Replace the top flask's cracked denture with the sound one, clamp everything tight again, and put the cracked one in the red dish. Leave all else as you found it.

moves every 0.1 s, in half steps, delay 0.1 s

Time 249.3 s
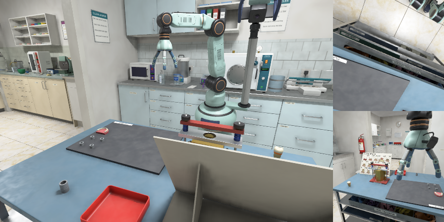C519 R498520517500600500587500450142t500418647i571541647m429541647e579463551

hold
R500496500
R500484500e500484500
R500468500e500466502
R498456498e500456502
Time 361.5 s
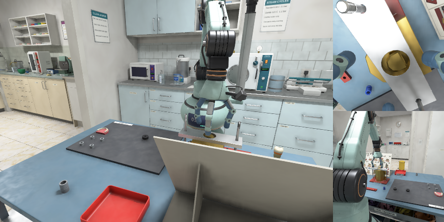C519 R538561381499600498401498490089t500447647i546526647m454526647e551458459

R498532500
R500516500
hold
hold
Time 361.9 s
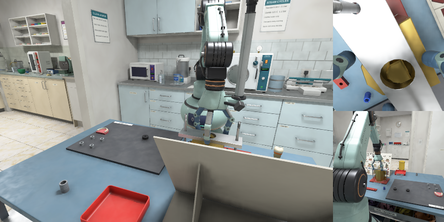C519 R538566381499600498401499490089t500447647i546526647m454526647e551460458

Rt500506500i495497500m505497500
Rt500512500i490494500m510494500
Rt500512500i490494500m510494500
Rt500512500i490494500m510494500
Rt500501500i499500500
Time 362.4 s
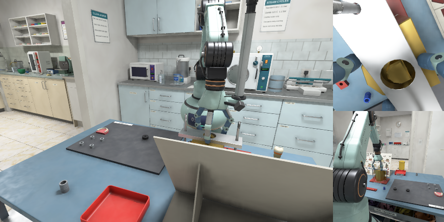C519 R538566381499600498401499490073t500457647i540523647m462521647e551460458

Rt500503499i494496499m504499499
Rt500506498i488492497m507499498
Rt500510498i484490497m510497498
Ri485491497m510498498
Ri486491497
Ri487491497
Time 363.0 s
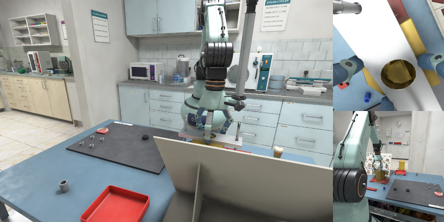C519 R538566381499600498401499490068t500460646i540523647m465518646e551460458

Rt500507498m509500498
hold
R500496500
R500482500
R500464500m509501499
R500450500
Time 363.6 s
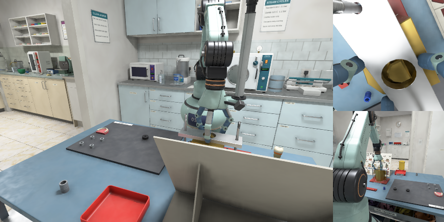C519 R538563381499600498401499490067t500460646i541524647m466518646e551458459

R500442500
R500440500i487490498m509502499
R500436500
R502438502
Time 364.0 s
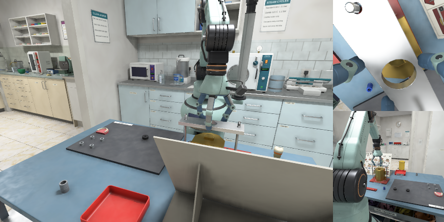C519 R538553381499600498401499490067t500461646i541524647m466518646e552456462

R506444508
R521466525i485492497m508496498
R536490544
R552516560
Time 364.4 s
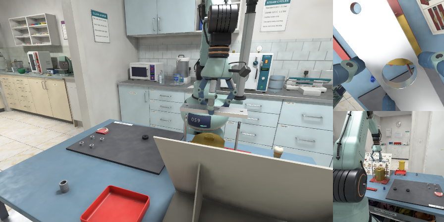C519 R540542384499600497401499490067t500461646i542523647m467519646e553451468

R557538568
R555554566
R550562560
R548572558
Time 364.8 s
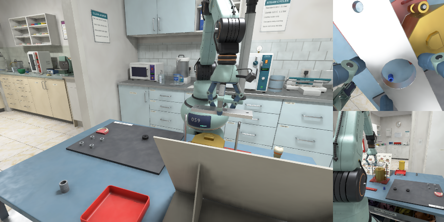C519 R552549398499600497401498490066t500461646i541524647m467516646e557445476

R546576554i486491497m508501498
R542580548
R536582544
R532588539
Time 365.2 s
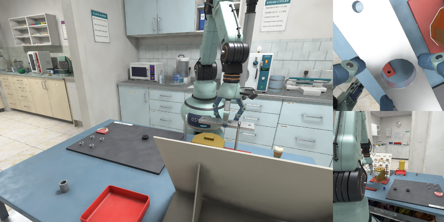C519 R562567409499600497401498490065t500461646i541524647m467516646e560445476

R529588535
R521580525
R511562514
R506534508
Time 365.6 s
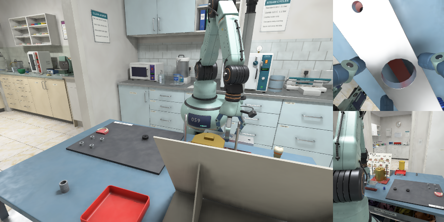C519 R568586417499600498401498490066t500461646i541524647m467516646e563451467

Rt500506499i487490498m509502499
R500498500
hold
Ri485492497m507498498
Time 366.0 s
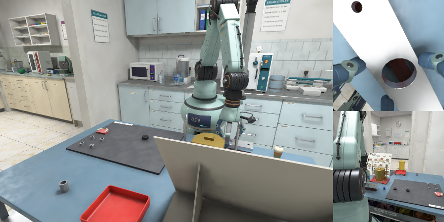C519 R568591418499600498401499490065t500462646i542523647m468517646e564453464

hold
R500508502
R502526502
R502534502498502500500
